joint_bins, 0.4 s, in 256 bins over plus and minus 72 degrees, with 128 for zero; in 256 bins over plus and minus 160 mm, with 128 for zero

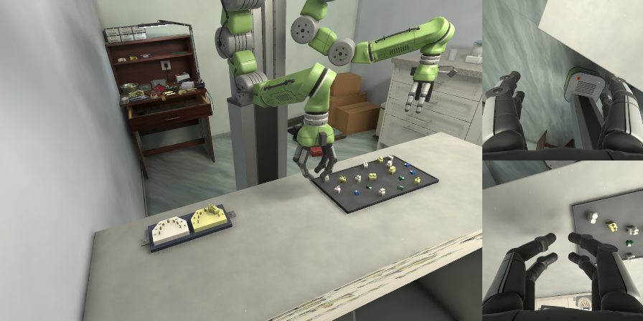R joints 3 -27 50 87 129 133 62, 420 -226 74, 7 -4 -100, 43 91 0, 18, tips 18 -17 146, 18 17 146, -18 17 146, -18 -16 146. L joints 30 -30 77 61 53 -138 126, 399 381 122, 0 0 -100, 23 -97 0, 126, tips 18 74 147, 18 -74 147, -18 -74 147, -18 74 147. Torso joints 820. Base. Camera 843 -742 504, -73 47 -50, 57 81 -7

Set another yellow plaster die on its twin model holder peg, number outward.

111 119 109 152 156 75 134 36 128 128 128 128 128 128 128 128 128 128 128 128 128 128 128 128 128 128 128 255 128 128 128 128 128 128 128 128 128 128 128 128 128 128 128 128
